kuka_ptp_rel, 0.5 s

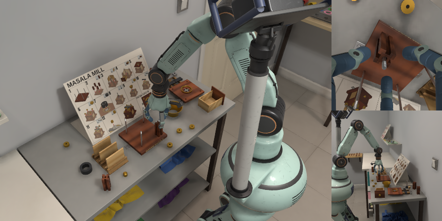R joints -23 19 122 -2 33 -66, 368 167 109, 0 3 -100, -2 100 3, 49, tips 0 -33 146, 28 16 147, -28 16 147. Torso joints 305. Base. Camera -310 814 1049, 51 -52 -68, -70 -71 2

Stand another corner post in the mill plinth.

PTP_REL {A1 -12.24, A2 0.37, A3 -7.81, A4 -2.47, A5 7.82, A6 25.83}
GRIP(56.0)
